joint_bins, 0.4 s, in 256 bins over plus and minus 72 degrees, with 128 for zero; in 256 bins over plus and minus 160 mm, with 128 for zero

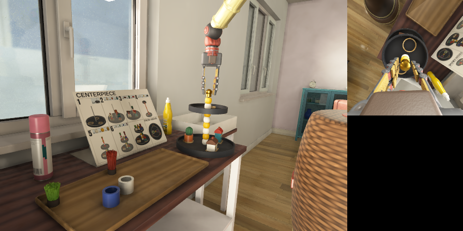R joints 32 31 22 71 0 56 -153, 614 -364 293, 0 0 -100, 86 52 0, 39. Torso joints 328. Base. Camera 198 611 361, 53 -83 -19, -84 -54 4

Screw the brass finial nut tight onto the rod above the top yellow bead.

128 130 124 131 128 128 115 52 128 128 128 128
